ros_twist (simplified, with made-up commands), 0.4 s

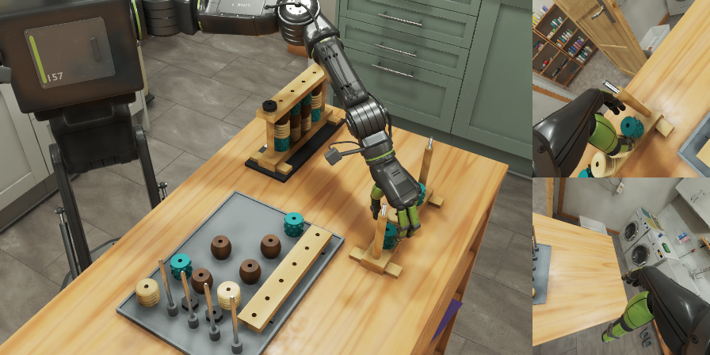R 580 -179 341, 0 0 -100, 100 0 0, 96, tips 15 -12 123, 21 106 124, 4 106 125, -13 107 122, -28 104 102. L 607 527 82, 1 2 -100, -96 -29 -1, 55, tips 14 -11 125, 24 -81 126, 6 -81 126, -10 -41 60, -22 -40 55. Base. Camera 1302 27 938, -71 24 -66, 34 94 -2

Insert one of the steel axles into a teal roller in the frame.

right_twist: {linear: {x: 0.000, y: 0.000, z: 0.000}, angular: {x: 0.00, y: 0.00, z: 0.00}}
right_gripper: {position: 0.096}
right_thumb: {thumb_x: 0.000, thumb_y: 0.000, thumb_z: 0.000}
right_index: {index_x: 0.000, index_y: 0.000, index_z: 0.000}
right_middle: {middle_x: 0.000, middle_y: 0.000, middle_z: 0.000}
right_ring: {ring_x: 0.000, ring_y: 0.000, ring_z: 0.000}
right_little: {little_x: 0.000, little_y: 0.000, little_z: 0.000}
left_twist: {linear: {x: 0.007, y: -0.013, z: 0.207}, angular: {x: 0.00, y: 0.00, z: 0.00}}
left_gripper: {position: 0.054}
left_thumb: {thumb_x: 0.002, thumb_y: -0.001, thumb_z: 0.000}
left_index: {index_x: 0.000, index_y: 0.003, index_z: 0.000}
left_middle: {middle_x: 0.000, middle_y: 0.000, middle_z: 0.000}
left_ring: {ring_x: 0.000, ring_y: -0.001, ring_z: 0.002}
left_little: {little_x: -0.002, little_y: -0.002, little_z: 0.000}
cmd_vel: {linear: {x: 0.000, y: 0.000}, angular: {z: 0.000}}
